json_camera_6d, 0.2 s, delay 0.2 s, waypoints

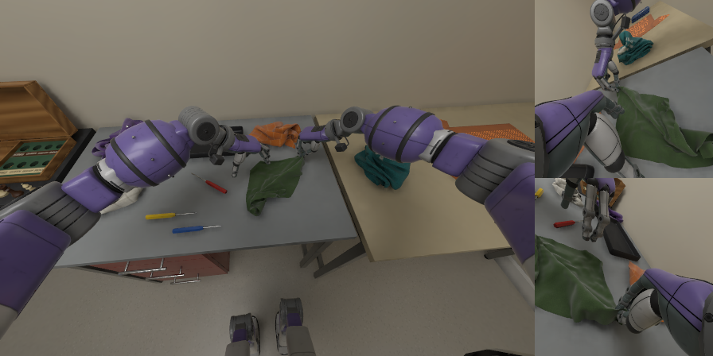R 138 -90 666, -6 54 84, -84 -48 26, 0, tips 17 46 121, 23 56 126, 6 51 123, -10 43 56. L -52 -36 573, 0 58 82, -86 41 -29, 96, tips 15 12 123, 24 -106 124, 6 -106 125, -10 -40 66. Base. Head -5 55. Camera 1341, 0 -58 -82
{"right": {"position": [0.138, -0.090, 0.666], "rotation": [-0.544, 0.686, -0.482, -0.837, -0.485, 0.255], "gripper": 0.000, "thumb": [0.017, 0.046, 0.121], "index": [0.023, 0.056, 0.126], "middle": [0.006, 0.051, 0.123], "ring": [-0.010, 0.043, 0.056]}, "left": {"position": [-0.052, -0.036, 0.573], "rotation": [0.503, 0.706, -0.498, -0.864, 0.412, -0.289], "gripper": 0.096, "thumb": [0.015, 0.012, 0.123], "index": [0.024, -0.106, 0.124], "middle": [0.006, -0.106, 0.125], "ring": [-0.010, -0.040, 0.066]}, "base": [0.000, 0.000, 0.000], "head": [-0.086, 0.958]}

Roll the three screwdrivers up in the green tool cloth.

{"right": {"position": [0.113, -0.098, 0.672], "rotation": [-0.538, 0.690, -0.484, -0.841, -0.479, 0.251], "gripper": 0.000, "thumb": [0.018, 0.064, 0.112], "index": [0.020, 0.041, 0.120], "middle": [0.005, 0.044, 0.119], "ring": [-0.010, 0.042, 0.057]}, "left": {"position": [-0.053, -0.035, 0.573], "rotation": [0.506, 0.705, -0.497, -0.862, 0.416, -0.289], "gripper": 0.096, "thumb": [0.015, 0.012, 0.123], "index": [0.024, -0.106, 0.124], "middle": [0.006, -0.106, 0.125], "ring": [-0.010, -0.040, 0.065]}, "base": [-0.012, -0.021, 0.001], "head": [-0.086, 0.958]}
